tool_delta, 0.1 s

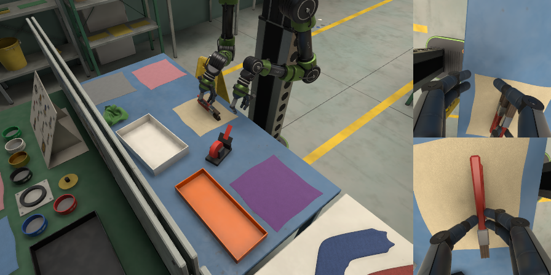R -22 882 1117, 0 100 1, 82 -1 58, 9, tips 0 -15 145, 12 12 147, -12 11 147. L 142 867 1036, 0 100 0, -76 0 -65, 39, tips 0 29 145, 12 -28 146, -12 -28 146. Base. Camera 944, -2 72 69, 100 3 0

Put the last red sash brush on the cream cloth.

R500500503500500500491t500514494i500489495m500488495 Li500501500m500500500 B500500500
